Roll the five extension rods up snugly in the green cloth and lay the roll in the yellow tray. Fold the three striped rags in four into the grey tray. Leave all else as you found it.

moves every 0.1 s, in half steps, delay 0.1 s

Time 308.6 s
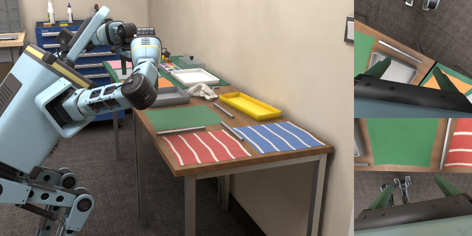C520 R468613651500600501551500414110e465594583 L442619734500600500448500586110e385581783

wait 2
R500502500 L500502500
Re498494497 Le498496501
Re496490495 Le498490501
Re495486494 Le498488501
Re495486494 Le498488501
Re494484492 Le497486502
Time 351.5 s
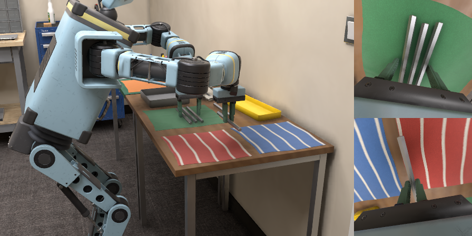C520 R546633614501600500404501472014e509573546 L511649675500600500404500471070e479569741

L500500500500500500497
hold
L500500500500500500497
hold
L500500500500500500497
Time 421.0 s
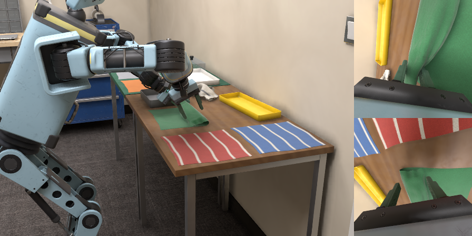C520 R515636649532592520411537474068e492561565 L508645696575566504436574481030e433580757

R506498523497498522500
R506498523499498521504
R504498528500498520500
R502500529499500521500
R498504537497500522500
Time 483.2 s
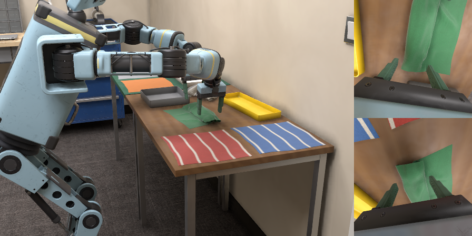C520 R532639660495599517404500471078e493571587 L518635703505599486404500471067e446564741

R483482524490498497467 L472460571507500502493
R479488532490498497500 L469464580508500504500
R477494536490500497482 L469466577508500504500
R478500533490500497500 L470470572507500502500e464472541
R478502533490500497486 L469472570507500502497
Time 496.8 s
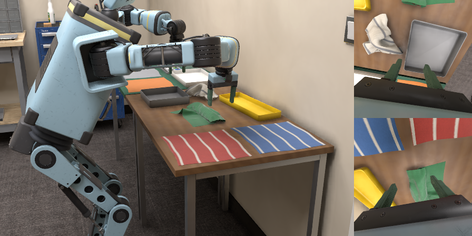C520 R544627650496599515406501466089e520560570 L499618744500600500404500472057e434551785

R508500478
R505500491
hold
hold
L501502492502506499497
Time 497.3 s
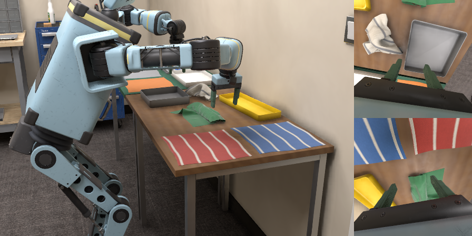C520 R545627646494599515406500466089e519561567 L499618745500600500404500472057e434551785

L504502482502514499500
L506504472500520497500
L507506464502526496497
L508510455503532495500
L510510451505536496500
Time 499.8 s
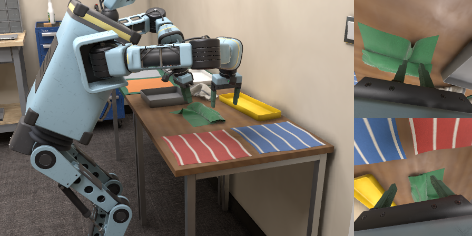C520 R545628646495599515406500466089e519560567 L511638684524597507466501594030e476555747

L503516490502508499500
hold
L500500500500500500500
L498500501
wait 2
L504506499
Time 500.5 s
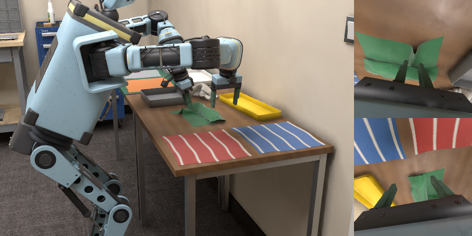C520 R545627646495599515406500466089e519560567 L511641682525597507471500596027e477557746

L506516498
L506526498
L507530499500500500497
L506526501
L503520500
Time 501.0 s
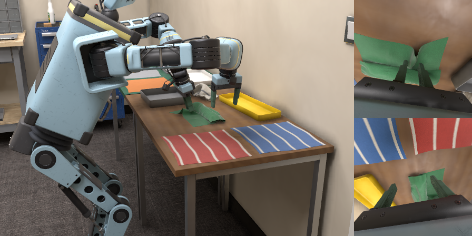C520 R545628646495599515406500466089e519560567 L512646682525597508471500596024e478561745

L502510499
hold
hold
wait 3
L500500500500500500492
hold
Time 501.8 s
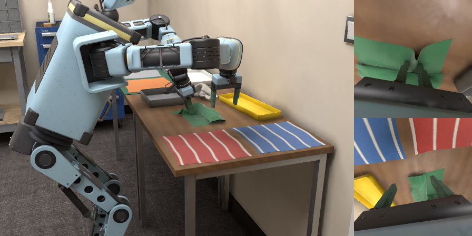C520 R545627646495599515406500466089e519560567 L513648682525597507471500596024e478562744

hold
hold
L500500500500500500493
hold
L500500500500500500497
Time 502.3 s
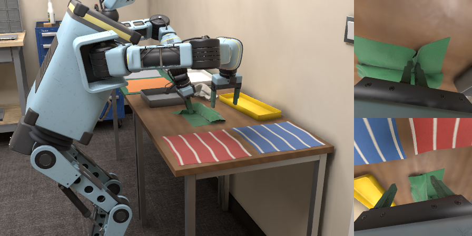C520 R545627646495599515406500466089e519560567 L513648682525597507471500596009e478562744

hold
L500500500500500500495
hold
hold
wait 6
R496500508 L500500500501500494500
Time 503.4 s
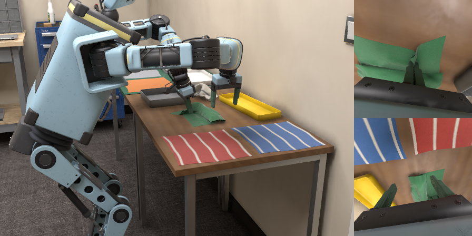C520 R545627646495599515406500466089e519560567 L513648682525597508471500596002e478562744

R492502516 L500500500503500488500
R490504526 L498500501505502481500
R489506534503500500500 L497500500509500475500
R487508538 L497500500511500471500
R485510542 L496500498509500470500
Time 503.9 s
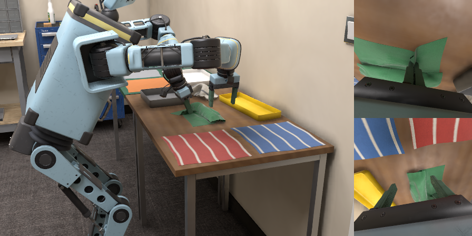C520 R543628652494598516406500467089e520561573 L512648682540591512471500596002e480561742

R485512545500502500500 L497500500508500471500e509502475
R483512546 L497500500506500472500
R483512544 L497500500506500478500
R482516545499502498497 L496500498505500486500
R484514548499502498500 L497500500502500493500
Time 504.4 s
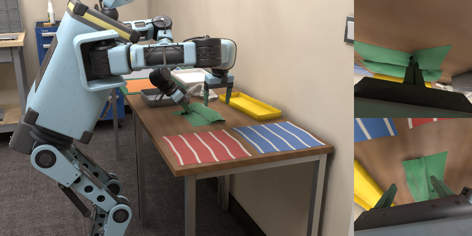C520 R539632664494599516405500468088e522563583 L512648682560578518471500596002e482563736

R484516548497502500500
R485518542497502500500
R489522534
R492530522499500498500e501510530
R494540512e500514520
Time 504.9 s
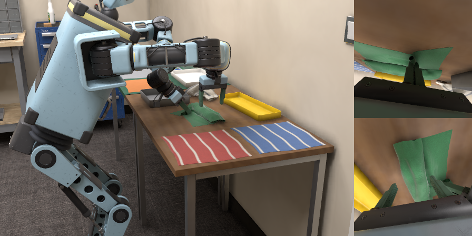C520 R535637675495599514405500469086e522565594 L511648682562577518471500596002e482563736

R497540505e500518510
R500536503500500500500
R500532500
R500522500
R500512500
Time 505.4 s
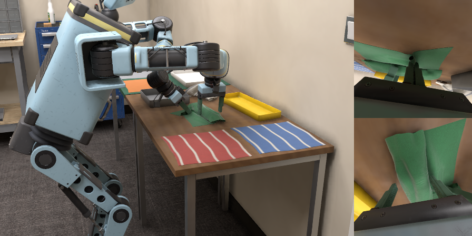C520 R534647676496599514405500469086e522570596 L512648682562577518471500596002e482563736

hold
hold
hold
L499500498
L496500498
L492500496
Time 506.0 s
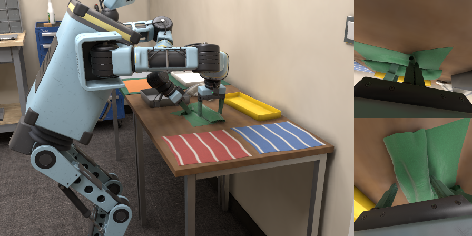C520 R534648676496599514405500469086e522570596 L511648681562577518471500596002e482563736

L489500496
L486500495
L486500495
L486500495
L486500495
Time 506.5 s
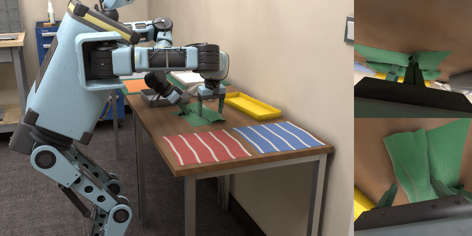C520 R534647676496599514405500469086e522570596 L508648680562577518471500596002e482564735

L485498497
L485498497
L486498495
L486500495
L486500495
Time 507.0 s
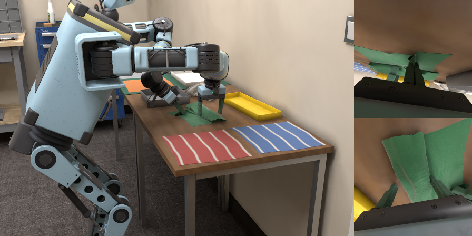C520 R534647676496599514405500469086e522570596 L505647679562577518471500596002e482565734

L488500497
L490498497
L493498498
L496500498
hold
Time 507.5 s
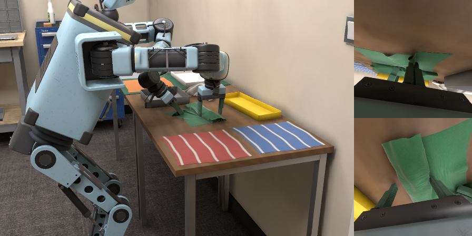C520 R534647676495599514405500469086e522570596 L502647679562577518471500596002e483565733

hold
hold
hold
R496500498500500500492 L499498498503500500500
R492500499500498500485 L498498497
R492500499499496498500
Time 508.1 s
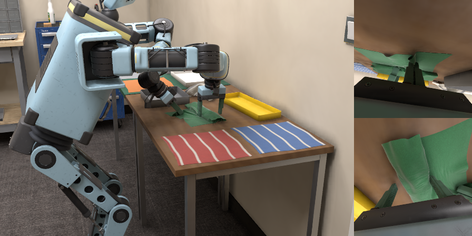C520 R533648676495599514405500469075e522570596 L502647678562576519471499596002e483565732

R494500499499496498495
R494500499500496500500 L497500500
R496502498501496502494 L496500498
L495500497
R499500498500500500493 L493500495
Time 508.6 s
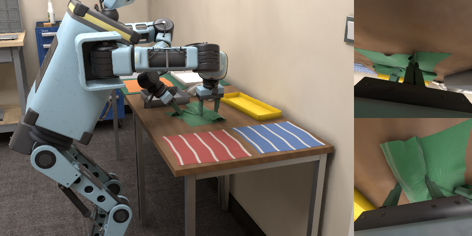C520 R532648676495599513406500465061e522570596 L502647678562576519471499596002e483565732

L493500495
R500502500499500498490 L495500497
R500502500500500500490 L495498497
R500502500500500500490 L495498497
R500502500 L493500495
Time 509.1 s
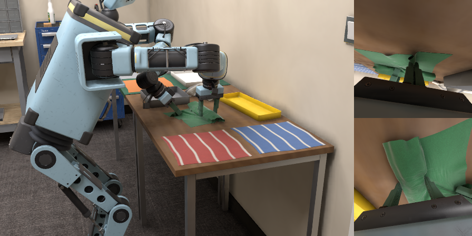C520 R532647675495599513407500464059e522570596 L500647677562576519471499596002e483566731

L492500496
R500502500
R500502500 L496500498
L496500498
hold
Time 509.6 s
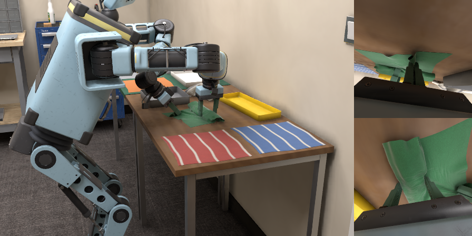C520 R531647675495599513407500464059e522570596 L499647676562576519471499596002e484566730

hold
hold
hold
hold
hold
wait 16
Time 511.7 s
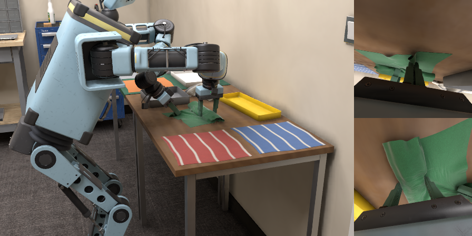C520 R531647675495599513407500464059e522570596 L499647676562576519471499596002e484566730

L499498498
L499494498498500501500
R503504500500502500500 L499488498
L500486500497500500500
R503502500498502501500 L502486499
L503486500
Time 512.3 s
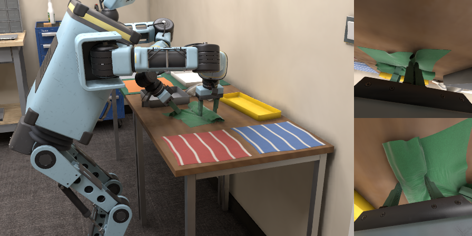C520 R531647675494599513406499465059e522570596 L500645676562577518471501596002e483564731

L501484502
R503504500500502500500 L501484502
L503484500
R502504499498500501500 L503486500
L503486500
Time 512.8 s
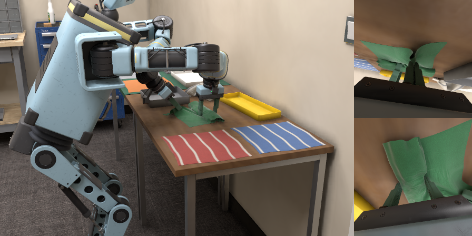C520 R532647675492599512406497465059e522570596 L501641677562577518471501596002e483562733

R503504500498502501500 L506486501
L506484501
R500504500501500502500 L507484502
R500504500501500502500 L505486503
hold
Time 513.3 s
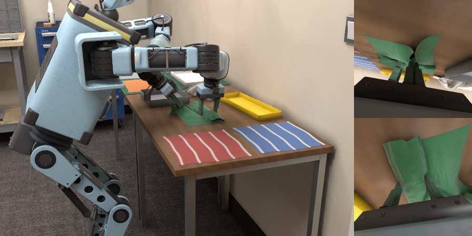C520 R532647675490599512407495465057e522571597 L502638677561577518471501596002e482559734

R501506502499500498490
R498506501499500498494 L502498499
L502498499
hold
hold
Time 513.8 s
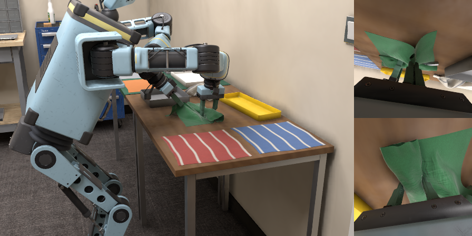C520 R532647675491599511406495465047e522571597 L503637677562577518471501596002e482559734

R501500502500500500496
R501500502500500500508
hold
R500500500
hold
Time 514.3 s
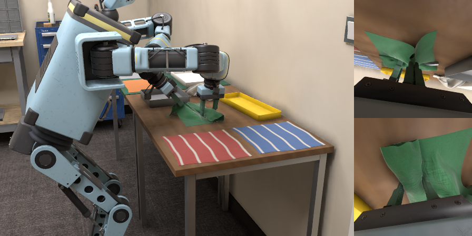C520 R532647675491599511406495465047e522571597 L503637677562577518471501596002e482559734

R500498500502500499510 L498502501
R500498500502500499505 L497508500
R500494500499500498508 L494516499
R500492500498500497500 L493520498e504508489
R498486501499500496511 L490524497
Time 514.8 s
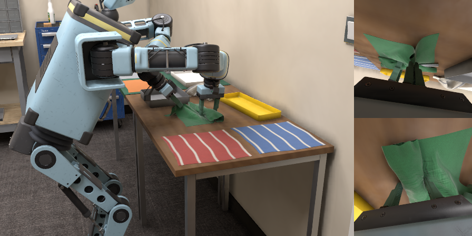C520 R532646675492599511406496465065e522570597 L502640677562577518471501596002e482560733

R497480500498500494500 L488524497501500502500
R496472501495498494503 L482524496
R494468502495498494500 L478522494500500503500
R492470503495500497489 L474518493499500506500
R492476503493502495500 L470512491498500507500
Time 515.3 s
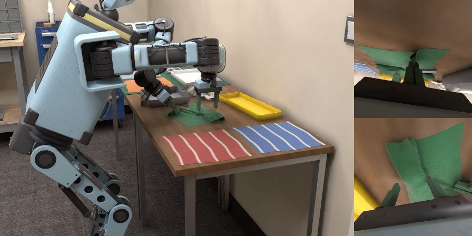C520 R530639676497600507407500465063e522564598 L497646676560578518471500596002e484565730

R491482505492500496484 L470506491498500507500
R488486504492500496500 L471504492498500507500
R488490504493500498493 L477502493498500507500
R492494503494500499500 L482500494499500506500
R494498502 L489500496
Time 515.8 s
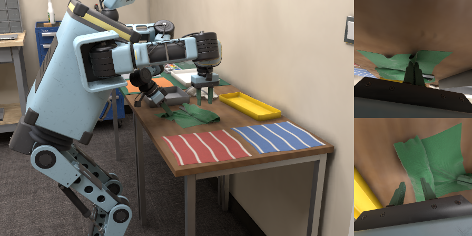C520 R528636677500600501406500465040e521561602 L490647673555582517471500596002e484567729

hold
hold
hold
hold
R494500492500500500489
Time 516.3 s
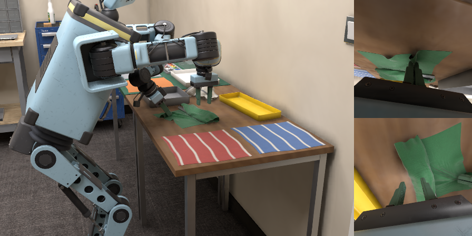C520 R527636677500600501406500465040e521561603 L490647673555582517471499596002e484567728

R485504484500500500468
R476510476
R471514469499500498483e501490479
R476516473 L498500501
R485514484500498500500
